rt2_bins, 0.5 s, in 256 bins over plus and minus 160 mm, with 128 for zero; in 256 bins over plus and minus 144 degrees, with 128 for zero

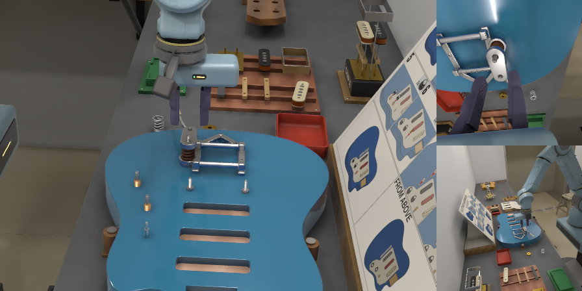R 469 26 110, -1 0 -100, -100 -7 1, 28. Base. Camera 525 -871 583, 0 87 -50, 100 2 4

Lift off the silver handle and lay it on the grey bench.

0 129 129 117 128 128 124 154 128 128 128
